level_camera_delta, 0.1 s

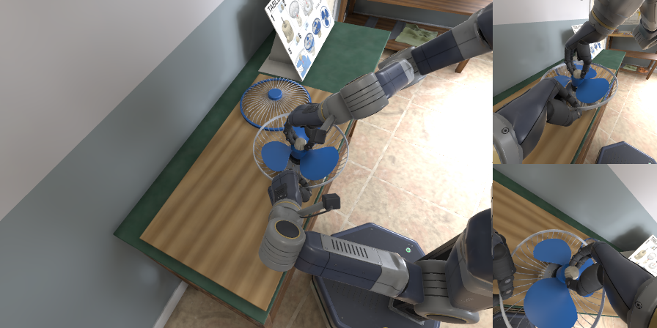R 85 589 448, 0 100 -1, -76 1 65, 25, tips 16 27 124, 24 66 125, 6 67 125, -10 43 56, -22 42 51. L 86 609 324, 50 80 35, 36 17 -92, 0, tips 15 -38 124, 17 -52 126, 6 -44 64, -10 -42 57, -22 -42 52. Base. Camera 757, -8 83 55, 100 10 0

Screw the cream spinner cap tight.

R500501502501523499485t500513496i499493499m500493498r500500500l500500500 L500500500500500500501t502493498i501509497m500500500r500500500l500500500 B500500500
